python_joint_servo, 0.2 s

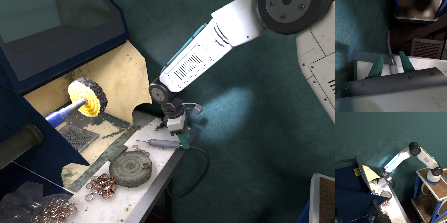R joints 15 38 101 -13 58 -25, 752 -214 44, -33 -11 -94, -32 95 0, 45. Camera 514 396 629, 37 -73 -58, -89 -46 0
arm.servo_j([0.265, 0.666, 1.764, -0.228, 1.018, -0.439])
arm.gripper.move(0.045)

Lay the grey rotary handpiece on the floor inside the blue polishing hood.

arm.servo_j([0.271, 0.697, 1.772, -0.239, 0.976, -0.436])
